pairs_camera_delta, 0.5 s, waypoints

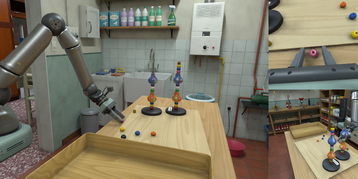R -71 154 1039, 73 68 -2, -23 21 -95, 46. Camera 406, 2 -97 -22

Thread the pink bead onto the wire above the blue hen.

position x=-1 y=+5 z=+2 rotation rx=+0.1 ry=-0.1 rz=-0.1 grip=-40
